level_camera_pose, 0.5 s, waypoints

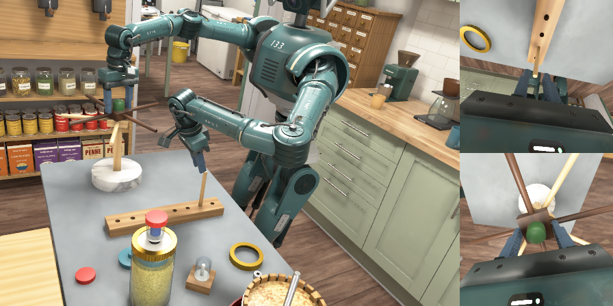R -272 454 1075, 1 100 0, -66 1 -75, 60. L -2 539 936, 31 94 16, -48 0 88, 27. Base. Camera 1518, 7 46 89, 99 -16 0
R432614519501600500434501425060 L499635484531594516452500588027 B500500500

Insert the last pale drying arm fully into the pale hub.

R432613519501600501439501420049 L505650487
